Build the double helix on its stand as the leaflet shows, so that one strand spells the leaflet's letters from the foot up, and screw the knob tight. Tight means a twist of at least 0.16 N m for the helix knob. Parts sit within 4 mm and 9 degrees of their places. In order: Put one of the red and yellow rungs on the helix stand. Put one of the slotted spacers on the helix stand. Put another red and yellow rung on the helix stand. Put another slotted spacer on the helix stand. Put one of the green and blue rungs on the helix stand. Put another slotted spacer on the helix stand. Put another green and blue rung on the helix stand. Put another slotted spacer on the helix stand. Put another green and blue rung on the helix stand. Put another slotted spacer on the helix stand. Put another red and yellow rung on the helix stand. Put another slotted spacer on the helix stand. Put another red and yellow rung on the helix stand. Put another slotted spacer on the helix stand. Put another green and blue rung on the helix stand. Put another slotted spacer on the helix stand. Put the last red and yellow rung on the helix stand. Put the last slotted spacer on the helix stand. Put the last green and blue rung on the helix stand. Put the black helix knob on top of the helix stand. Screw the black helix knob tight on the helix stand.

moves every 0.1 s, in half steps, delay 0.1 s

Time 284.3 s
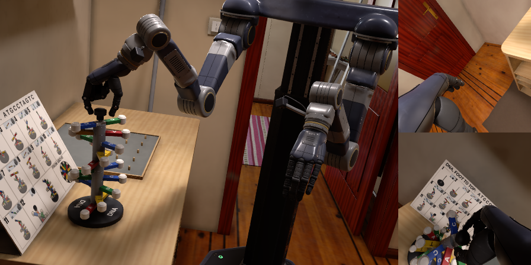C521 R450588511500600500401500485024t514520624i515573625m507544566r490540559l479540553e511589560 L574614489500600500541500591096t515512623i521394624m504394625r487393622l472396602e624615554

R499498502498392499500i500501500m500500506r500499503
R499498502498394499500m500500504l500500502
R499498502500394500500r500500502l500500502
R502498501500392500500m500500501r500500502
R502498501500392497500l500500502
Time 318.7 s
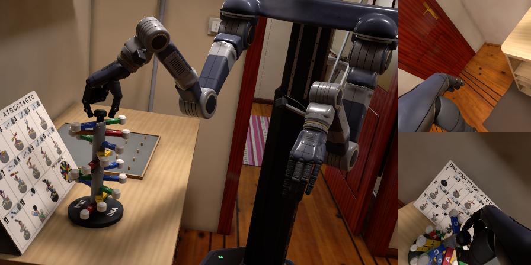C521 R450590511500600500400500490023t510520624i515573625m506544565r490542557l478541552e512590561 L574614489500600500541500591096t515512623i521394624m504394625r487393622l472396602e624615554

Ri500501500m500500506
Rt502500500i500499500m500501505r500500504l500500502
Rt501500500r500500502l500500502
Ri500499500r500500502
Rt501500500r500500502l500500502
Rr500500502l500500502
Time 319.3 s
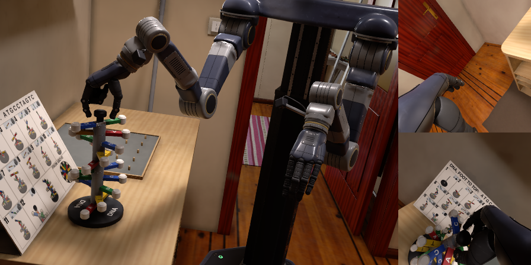C521 R450590510500600500400500490027t514518624i515576625m506544574r490541564l479539557e512590561 L574614489500600500541500591096t515512623i521394624m504394625r487393622l472396602e624615554

R502498501500498500500r500499501
R502496504500482500500
R501494506500460500500t500502500i500498500
R501496506500446500500t500503500i500497500
R502498504500444500500t501510499i501491499m500500498r500501498l501500499
R500498503500462500500t500505500i500495500m500500501r500501500l501500500
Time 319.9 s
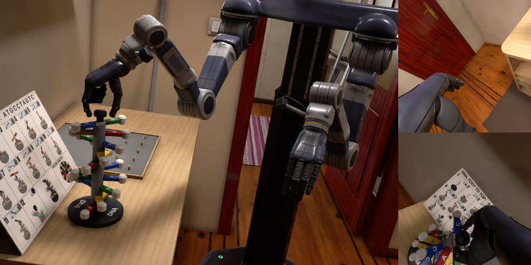C521 R450589511500600500405500470026t515519624i515575625m506544574r490540566l478539559e511592563 L574614489500600500541500591096t515512623i521394624m504394625r487393622l472396602e624615554

Rt500504500i500496500m500500501r500500501
Rt499498500i499501500l500500501
Rt500508498i500492498m500500499r500500499l500500499
Rt501519495i502482495m500500497r500500497l500500498
Rt503525492i504475492
Rm500500497r500500497l501500497
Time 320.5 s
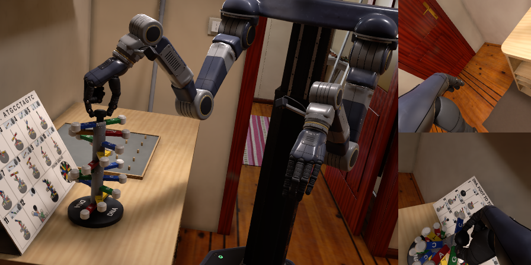C521 R450589511500600500414500449016t515525624i515569625m506543574r490540565l479539559e510593565 L574614489500600500541500591096t515512623i521394624m504394625r487393622l472396602e624615554

R503500503m500500497r500500497
R503502500500510500500t502523493m500500497l501501498
R504502498500522500500m500500497r500500497l500500498
R504504498500526500500m500500497l500500498
R503504500500528500500
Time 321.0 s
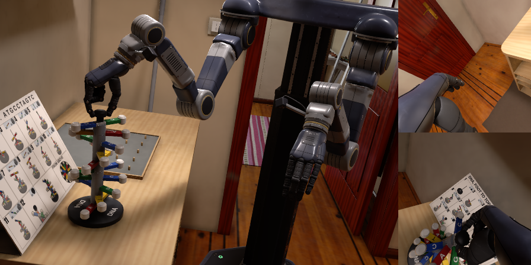C521 R450589511500600500409500459013t513527624i517567625m506544568r490540560l479540554e511592564 L574614489500600500541500591096t515512623i521394624m504394625r487393622l472396602e624615554

R503502500500528500500t506523493m500500497r500501497l500501498
R503502500501528498500
R503502500501530498500t509523493m500500497
R503502500500530500500
R503502500500520500500t513523493m500501498r499501499l500501499
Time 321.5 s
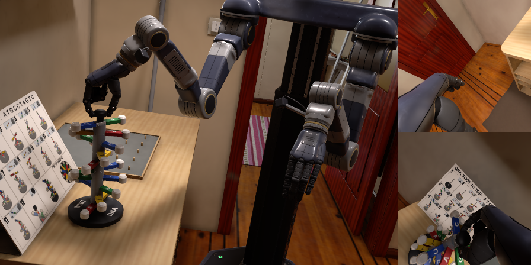C521 R450589510500600499401500484013t508528623i518567625m506544564r490541557l479540552e512590561 L574614489500600500541500591096t515512623i521394624m504394625r487393622l472396602e624615554

hold
Rt516523493
Rr500502499
R502498501500500500500t517524492i500478492
hold
hold
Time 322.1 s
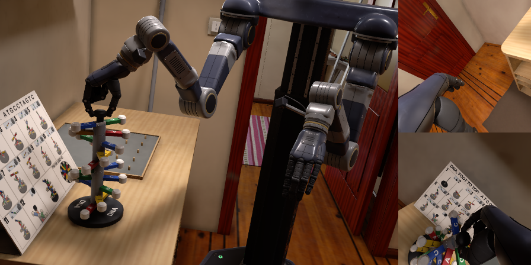C521 R450589510500600499401500489013t509527623i518567625m506545562r490543556l478541551e512590560 L574614489500600500541500591096t515512623i521394624m504394625r487393622l472396602e624615554

Rt517525492i502479493
hold
Rt513519495i502485496
Rt505507499i501495499
Rt499499500i500501500
Rt499498500i499502500
Rt499497500i499503500
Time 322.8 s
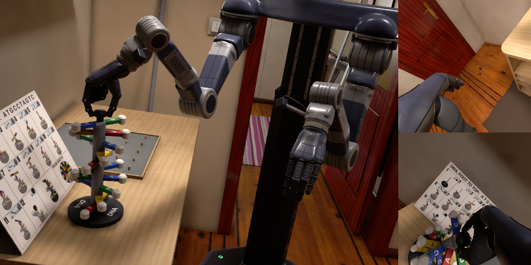C521 R450589510500600499401500489016t509526624i516568625m506545562r490543556l478541551e512590560 L574614489500600500541500591096t515512623i521394624m504394625r487393622l472396602e624615554

Rt500496500i500503500
Rt503493500i500507500m500499505r500498504l500500503
Rt504494500i500505500m500499506r500499503l500499503
Rt505496500i500503500m500501507r500498507l501498506
Rt503499501m500500506r500499504
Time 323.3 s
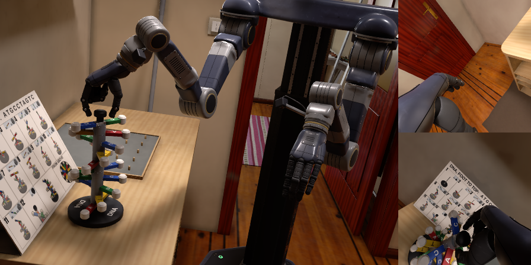C521 R450589510500600499401500490026t512518624i515575625m506544567r490542559l478541554e512590560 L574614489500600500541500591096t515512623i521394624m504394625r487393622l472396602e624615554

Rt502500501m500500506r500500504l500500503
Rr500500502l500500502
Rr500500502l500500502
Rt501500500
Rr500500502
R502496501r500499501
R503482503r500499501
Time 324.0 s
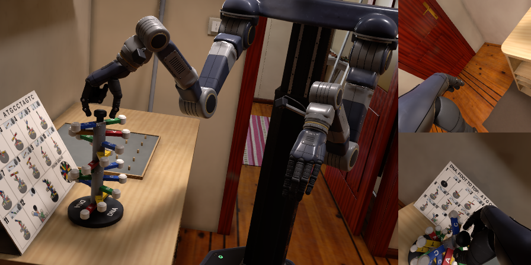C521 R450589510500600499401500490027t515518625i515575625m506544574r490541565l478539559e512589560 L574614489500600500541500591096t515512623i521394624m504394625r487393622l472396602e624615554

R505464507t500496500i500504501
R510450522500494500500t500494500i500506501
R518446538500486500500t500496500i500504500
R525466555501476498500t500492500i500507500
R529488566501470498500t500497500i500503500
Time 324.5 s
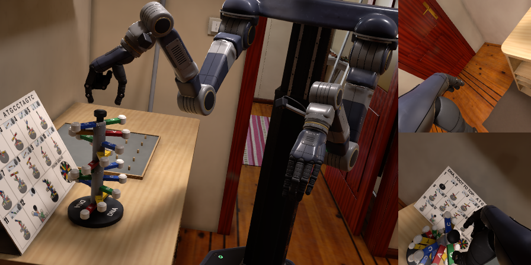C521 R452580514500600499401499484034t515514625i515580626m506544574r490540566l478539559e511587559 L574614489500600500541500591096t515512623i521394624m504394625r487393622l472396602e624615554

R530500570500466500500t500490500i500510500
R530504570500464500500
R530504570501466498500
R530502567501466498500e534510494
R529500566500468500500e571490455
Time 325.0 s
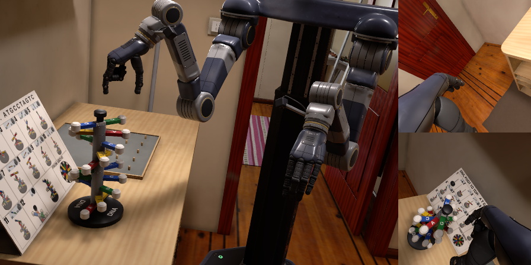C521 R460579533500600500411499454049t515503625i515591626m506544574r490540566l478539559e511595567 L574614489500600500541500591096t515512623i521394624m504394625r487393622l472396602e624615554

R530502561502470501500e578470440
R527504552503480500500e562464448
R521504541501490498500e544468463
R511502525501496498500e522480480
hold
